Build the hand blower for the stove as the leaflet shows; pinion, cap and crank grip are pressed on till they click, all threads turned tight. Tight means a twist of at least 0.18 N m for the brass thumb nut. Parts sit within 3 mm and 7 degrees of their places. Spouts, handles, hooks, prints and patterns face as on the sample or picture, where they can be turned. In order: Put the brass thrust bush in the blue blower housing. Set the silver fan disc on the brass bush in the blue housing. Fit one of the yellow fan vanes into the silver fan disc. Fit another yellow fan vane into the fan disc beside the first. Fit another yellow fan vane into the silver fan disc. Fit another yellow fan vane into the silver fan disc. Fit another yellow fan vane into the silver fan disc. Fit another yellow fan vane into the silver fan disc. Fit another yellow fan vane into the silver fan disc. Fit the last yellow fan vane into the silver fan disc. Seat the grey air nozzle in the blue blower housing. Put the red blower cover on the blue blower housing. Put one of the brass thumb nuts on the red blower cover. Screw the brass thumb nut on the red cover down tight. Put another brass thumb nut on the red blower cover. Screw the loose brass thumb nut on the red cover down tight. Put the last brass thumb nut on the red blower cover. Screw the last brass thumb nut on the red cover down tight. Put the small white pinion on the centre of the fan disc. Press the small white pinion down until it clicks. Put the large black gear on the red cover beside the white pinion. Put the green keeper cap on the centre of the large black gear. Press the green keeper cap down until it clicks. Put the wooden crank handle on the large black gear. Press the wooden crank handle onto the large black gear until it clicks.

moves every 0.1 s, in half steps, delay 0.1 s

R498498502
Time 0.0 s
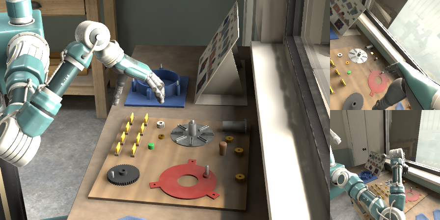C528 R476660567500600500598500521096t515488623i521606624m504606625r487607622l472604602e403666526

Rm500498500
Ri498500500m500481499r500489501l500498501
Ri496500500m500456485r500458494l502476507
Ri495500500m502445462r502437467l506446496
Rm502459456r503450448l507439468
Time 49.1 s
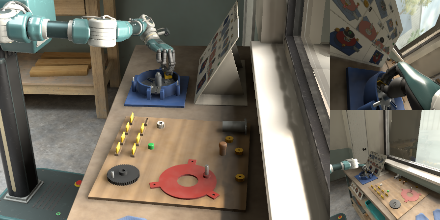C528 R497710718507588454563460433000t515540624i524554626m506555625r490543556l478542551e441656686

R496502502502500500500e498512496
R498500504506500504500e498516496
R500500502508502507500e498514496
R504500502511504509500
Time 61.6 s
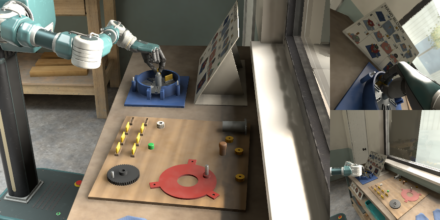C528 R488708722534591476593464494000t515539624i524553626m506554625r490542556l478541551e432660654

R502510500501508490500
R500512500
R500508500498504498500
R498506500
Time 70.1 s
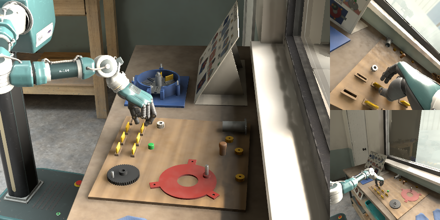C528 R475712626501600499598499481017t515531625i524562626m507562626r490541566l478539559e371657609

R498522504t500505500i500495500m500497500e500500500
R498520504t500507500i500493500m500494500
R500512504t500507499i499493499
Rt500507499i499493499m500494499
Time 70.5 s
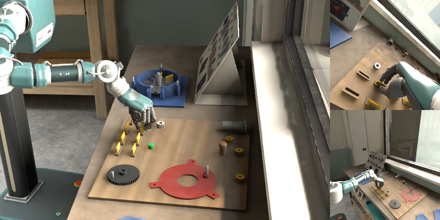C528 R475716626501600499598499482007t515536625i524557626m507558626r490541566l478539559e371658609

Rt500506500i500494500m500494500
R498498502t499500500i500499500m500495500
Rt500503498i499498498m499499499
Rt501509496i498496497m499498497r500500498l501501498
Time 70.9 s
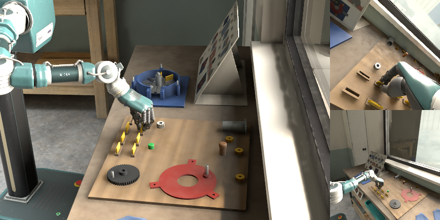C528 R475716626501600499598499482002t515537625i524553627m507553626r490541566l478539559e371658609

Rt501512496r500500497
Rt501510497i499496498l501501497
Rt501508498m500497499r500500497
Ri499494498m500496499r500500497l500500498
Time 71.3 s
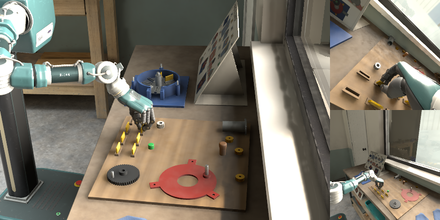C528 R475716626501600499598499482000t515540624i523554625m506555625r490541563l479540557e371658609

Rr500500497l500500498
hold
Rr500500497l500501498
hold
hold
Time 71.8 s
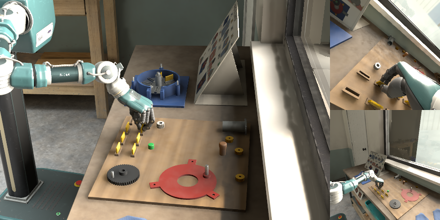C528 R475716626501600499598499482000t515539624i524554625m506555625r490540560l479540554e371658609

R498492502i499495498r500501498l500501498
R500486504
R499476512498498500500
R500472526498494498500r500501499
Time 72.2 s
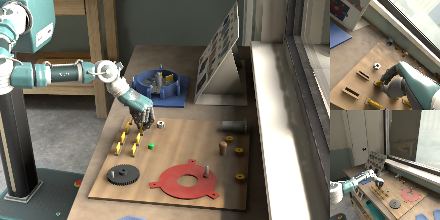C528 R475715626501600499598499482000t515539624i524554625m506555625r490541557l478542552e371658609

R499468544500488494500
R500470564501484492500
R500472584501478488500t502508497r499501499
R501478600501474486500
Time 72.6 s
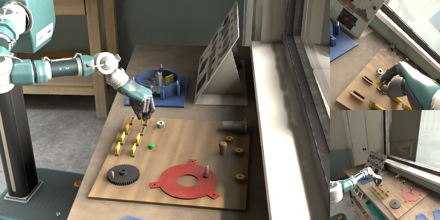C528 R475709634504600499599496489000t515539624i524554625m506555625r490542556l478542551e371657609

R501482606499472486500
R502484610499472486500e526504506
R502482610499472484500e530506508
R502482610497472484500e534504508
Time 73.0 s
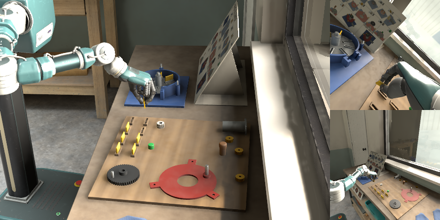C528 R476705655514599500599486508000t515539624i524554625m506555625r490543556l478542551e375658609

R500484610497472484500
R500484610497472484500
R500484610495472484500
R500484610493474483500
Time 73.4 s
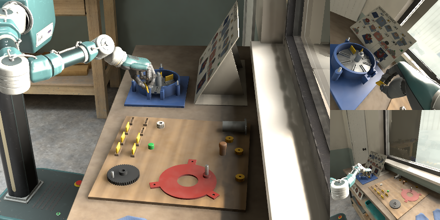C528 R478702677525597502593475528000t515539624i524554625m506555625r489543556l478542551e383660612

R502484610493474483500
R500486610493474485500e562512532
R501494604493474485500e560510534
R501504596493476485500
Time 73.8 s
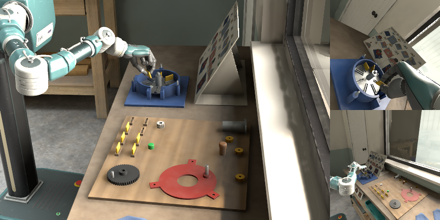C528 R479699700535594503583467546000t515539624i524554625m506555625r489543556l478542551e396663618

R501520578495482488500
R500532558497486492500
R500540536498492494500
R499540520498496496500
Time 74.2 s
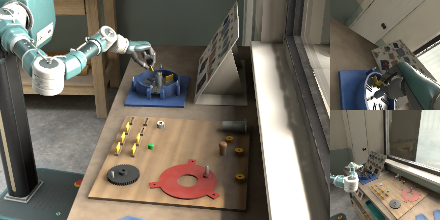C528 R479702716542590504572463558000t515539624i524554625m506555625r489543556l478542551e405668625

R497530510
R498518504
R500508502
hold
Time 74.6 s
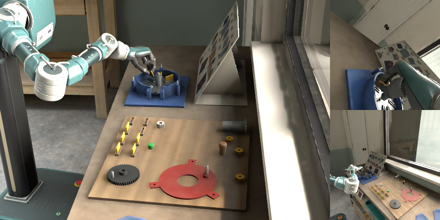C528 R479708719544590505571462560000t515539624i524554625m506555625r489543556l478542551e405673627

hold
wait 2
Rm500496498
R498500502
hold
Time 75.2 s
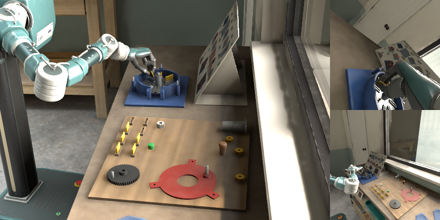C528 R480709719544590505571462560000t515539624i524554625m507554625r489543556l478542551e405674627

hold
hold
R502504502496502502500
R504510502494502504500
R504510502496502504500
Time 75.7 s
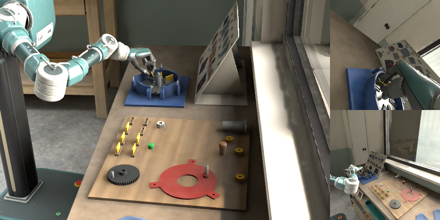C528 R480710718543590503571464560000t515539624i524554625m507554625r489543556l478542551e405674627

R502508502
R498506500
R496504500498500502500
R496502502496502506500
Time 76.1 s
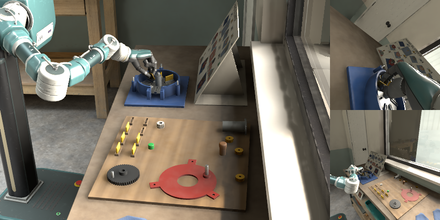C528 R480711718542591502572466560000t515539624i524554625m507554625r489543556l478542551e406674628

R496500506493502508500
R497500508491502511500
R499498510489502515500
R501498512489502517500
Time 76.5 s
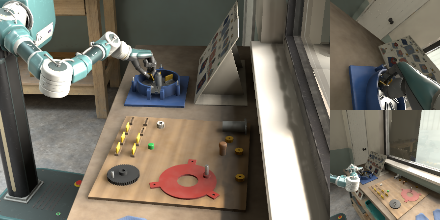C528 R480712718536593497575473560000t515539624i524554625m507554625r489543556l478542551e409672629

R501500510491502519500
R506502504498498526500e523468514
R510504501506496532500
R510508497508496533500
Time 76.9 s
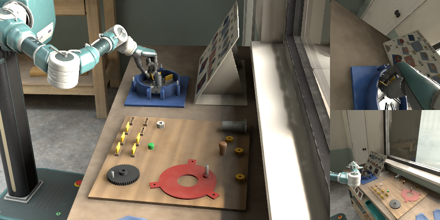C528 R480712719520598493578488561000t515539624i524554625m507554625r489543556l478542551e415666633

R508508499508498529500
R504504500505498518500
R500500502
hold
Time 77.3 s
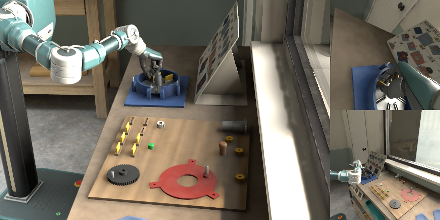C528 R481714719503600498578499562000t515539624i524554625m507554625r489543556l478542551e417663634

hold
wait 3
R498502502
hold
hold
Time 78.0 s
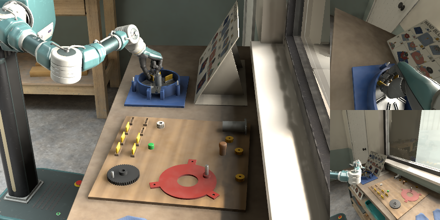C528 R481714719503600497578499562000t515539624i524554625m507554625r489543556l478542551e417663634

hold
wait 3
Rt501507498m499496498
R500500502t500503499i499498499m500498499
Rt500499500i500501500m501500500
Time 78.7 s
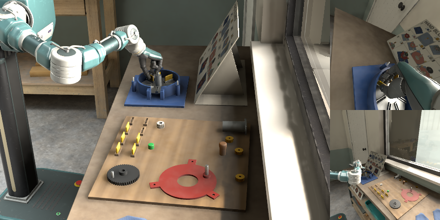C528 R481714719503600497578499562000t515539624i524554625m506554625r489543556l478542551e417663634

Rm500501500
Rt500499500i500502500m500502500
Rt500498500i500502500m500503500
Rt500497500i500504500m500504500
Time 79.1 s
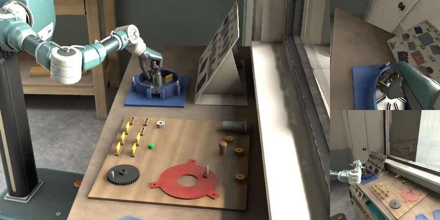C528 R481714719503600497578499562004t515537624i524555625m507556625r489543556l478542551e417663634

Rt500495500i500506500m500506500r500498503l500500502
Rr500498506l501498505
Rr501498506l500499503
Rr500500502l501498505
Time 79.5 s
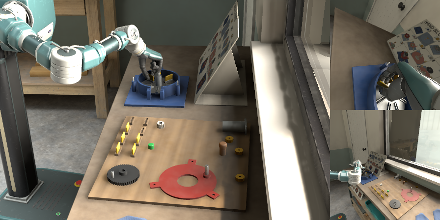C528 R481714719503600497578499562014t515532624i524561625m507562625r490541560l478540555e417663634

Rt500499500m499500500r500500502
Rr500500502
R498496502l500500502
R498490502r500500502
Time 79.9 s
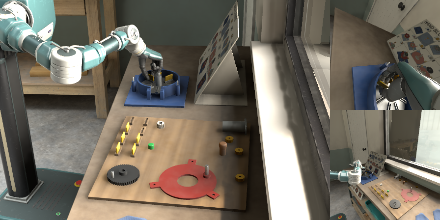C528 R481714719503600497578499562016t515531624i524562625m506562625r490540563l479539558e417663634

R498478500r500500502
R498466498500502500500r500500502
R497454488500504500500e495472490
R494448474500508500500e484466477
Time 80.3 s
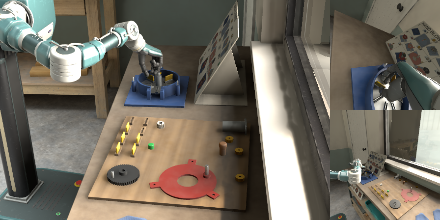C528 R481709718503600498579499561016t515531624i524562625m506562625r490540566l478539559e417661634

R487452451500514500500
R483464429500520500500
R480478412500524502500
R479494400502526502500
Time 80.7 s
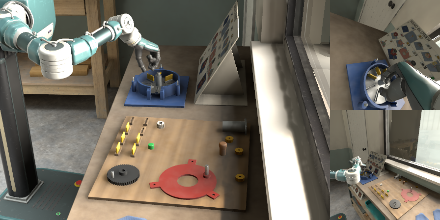C528 R478700706503600498585498552016t515531624i524562625m506562625r490540566l478539559e411656627

R479506394502528502500
R477512390500530500500e417500452
R477512392500530500500e419492458
R477512392500530500500
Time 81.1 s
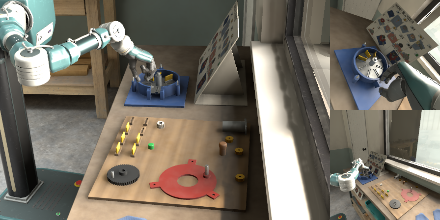C528 R474701684502600498594498534016t515531624i524562625m506562625r490540566l478539559e396656617

R477514392500530502500
R477512390500530502500
R477514390500530502500
R477514390500530500500
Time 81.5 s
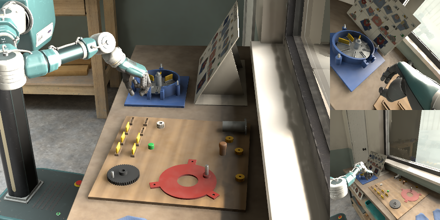C528 R469704661501600499599499513016t515531624i524562625m506562625r490540566l478539559e379655610

R477514394500528500500
R479516396500528500500
R482516409498526502500
R485518425498520502500e464492496
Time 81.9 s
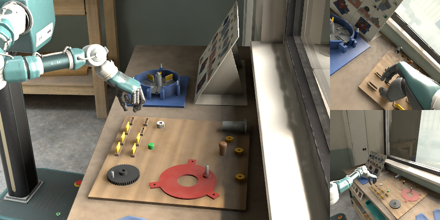C528 R465707639501600499600499493016t515531624i524562625m506562625r490540566l478539559e365655608

R490516447500514500500
R492512467500510500500
R495508486
hold
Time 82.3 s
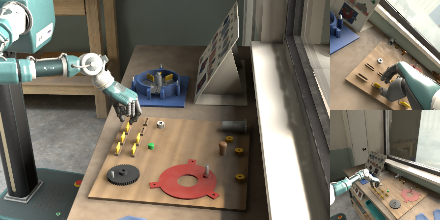C528 R463711629500600499599500484016t515531624i524562625m506562625r490540566l478539559e360654607

R498500502
R498500504
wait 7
R500496502
hold
hold
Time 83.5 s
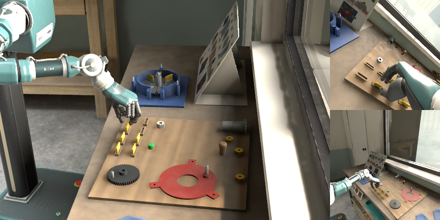C528 R463711628500600499599500484016t515531624i524562625m506562625r490540566l478539559e360654607

hold
R500506504
R500512504500502498500
R498520502
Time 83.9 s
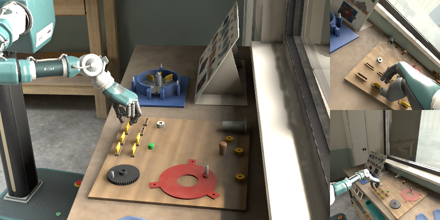C528 R463712629500600499599500484016t515531624i524562625m506562625r490540566l478539559e360654607

R498522502t500503500i500498500m500498500
R498520502t500505500i500495500m500496500
R500512502
Rt500504500i500495500m500496500
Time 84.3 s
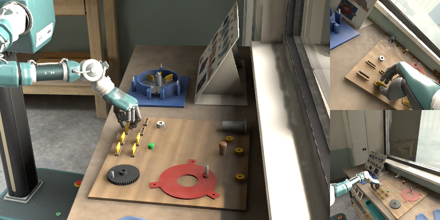C528 R463716628500600499599499483010t515535624i524559625m506559625r490540566l478539559e360655607

R500500502t500504500i500495500m500496500
Rt500504500i500495500m500496500
Rt500504500i500495500m500496500
Rt500499500i500500499m500496501
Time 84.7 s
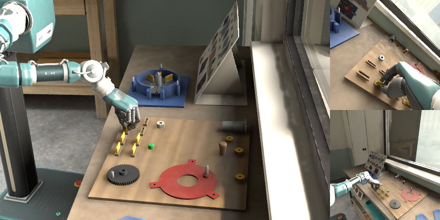C528 R463716628501600499599499483002t515538625i524554626m506555625r490540566l478539559e360656607

Rt500504499i499497499m500500499
Rt501509497i499496498m500499498r500500498l501500499
Rt501512497i499495499m500498498r500500497l501500497
Ri499495498
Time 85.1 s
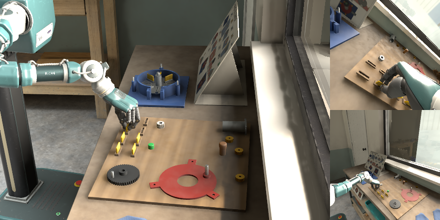C528 R463716628500600499599499483001t515538625i524553626m506554625r490540565l479539559e360656607

Rt501509497r500500497l501500497
Ri498494498m500496498r500500497
Rl500500498
Rr500500497l500500498
hold
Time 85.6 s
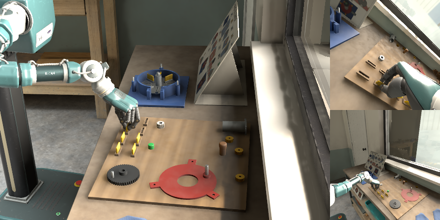C528 R463716628500600499598499483000t515539625i524553626m507554625r490540561l479539555e360656607

R498492502r500501497l500501498
R498486504
R499478510500494498500
R503474520502488498500r499501499l500501498
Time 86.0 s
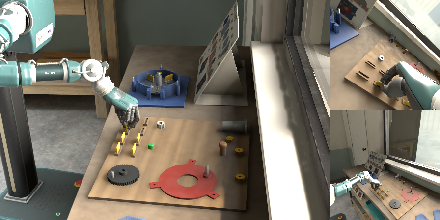C528 R463715628501600499599499483000t515539625i524553626m507554625r490541558l479540553e360655607

R503470538504478496500
R506470555506470494500
R509474573507458492500i499495498r500501499l500501500
R512480585509450491500
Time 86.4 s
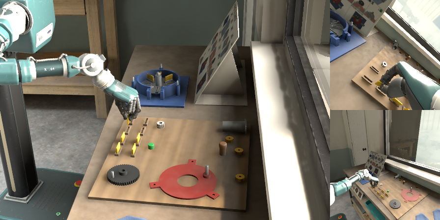C528 R464710635503600502600497497000t515539625i524553626m507554625r490541557l478541551e360655607

R514486591509446489500
R514486591509446487500
R512486593509446485500e532508504
R511486595507444484500e542508507
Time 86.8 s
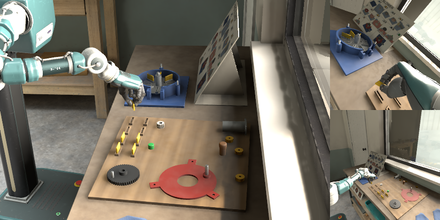C528 R467706653508599510594489533000t515539625i524553626m507554625r490542556l478542551e365656608

R511488595507444484500e547512509
R513488595505444482500
R512488593505446480500
R512486593506446478500
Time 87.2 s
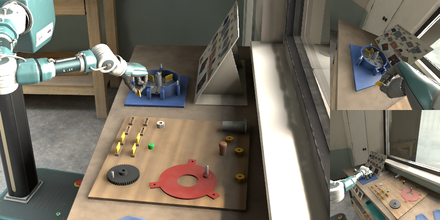C528 R470704672513597518573478565000t515539625i524553626m507554625r490542556l478542551e375658610

R512490593504446478500
R512492593502448478500
R512494591502450478500e564530532
R510500585502454478500e562530536
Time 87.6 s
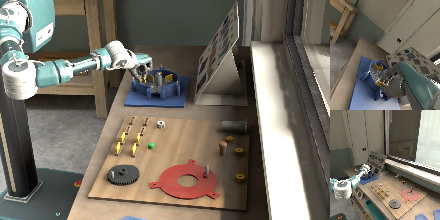C528 R473702691519594527539468586000t515539625i524553626m507554625r490542556l478542551e388665615

R509510571501460480500e554530536
R506520555501470484500
R504526534501480490500
R501528520500490494500
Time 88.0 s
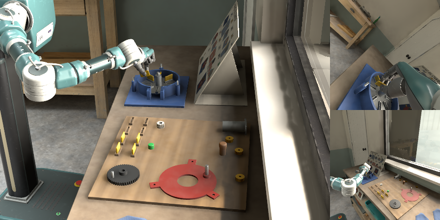C528 R476703706523591534509464593000t515539625i524553626m507554625r490542556l478542551e399671622

R499524510
R500518504
R500510502498500500500
hold
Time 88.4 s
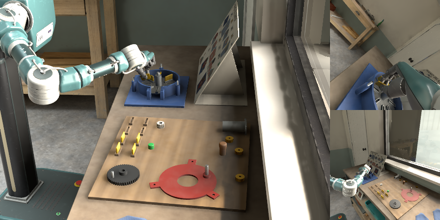C528 R476708709523591535504463593000t515539625i524553626m507554625r490542556l478542551e400674624

hold
hold
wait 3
R500504504500502502500
R500508504500504504500
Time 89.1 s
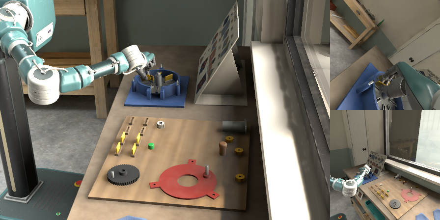C528 R476709709523591534504464593000t515539625i524553626m507554625r490542556l478542551e400674624

R502510504500502504500
R502506504
R500504502
R498502500498500500500
